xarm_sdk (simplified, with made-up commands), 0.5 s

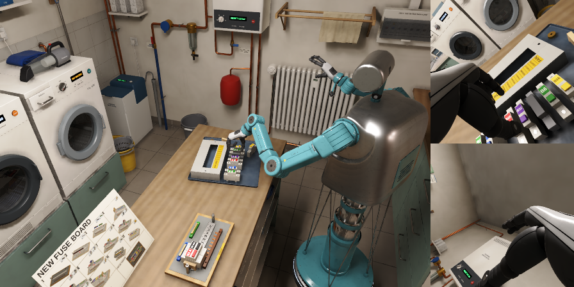R 529 -259 1294, 97 -11 -22, 25 32 92, 96, tips 15 -12 123, 21 106 124, 4 106 125. L 570 305 974, 0 1 -100, -76 -65 -1, 36, tips 15 -11 124, 15 -82 126, 6 -43 74. Base. Camera -469 1245 2014, 64 -50 -58, -63 -78 -3
right.set_servo_cartesian([529.0, -259.3, 1293.7, 103.7, 19.6, 88.1])
right.set_gripper_position(850)
right.move_thumb(15.1, -12.1, 123.1)
right.move_index(21.2, 105.7, 124.2)
right.move_middle(4.1, 106.4, 125.3)
left.set_servo_cartesian([570.1, 304.8, 974.1, -179.6, 0.1, -49.5])
left.set_gripper_position(323)
left.move_thumb(14.6, -11.1, 124.3)
left.move_index(14.9, -81.8, 125.7)
left.move_middle(6.2, -43.4, 74.2)
base.move(0.0, 0.0, 0.0)

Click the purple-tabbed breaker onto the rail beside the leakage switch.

right.set_servo_cartesian([528.6, -257.0, 1294.4, 103.6, 19.7, 88.0])
right.move_thumb(15.0, -12.0, 123.1)
right.move_index(21.2, 105.6, 124.3)
right.move_middle(4.0, 106.3, 125.3)
left.set_servo_cartesian([569.8, 306.5, 973.7, -179.7, -0.1, -49.6])
left.set_gripper_position(319)
left.move_thumb(14.6, -11.3, 124.3)
left.move_index(14.9, -81.6, 125.7)
left.move_middle(6.3, -43.4, 74.4)
base.move(-0.5, 1.1, 0.1)
